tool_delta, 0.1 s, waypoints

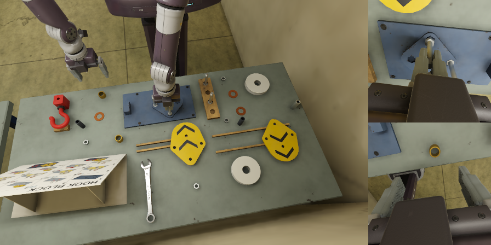R -368 668 497, 0 100 0, -99 0 -17, 94. L -66 726 388, 0 100 0, -100 0 -7, 11. Base. Camera 816, 0 92 40, 100 0 0

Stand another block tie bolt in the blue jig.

R500500500500500500500 L501500506500500500489 B500500500
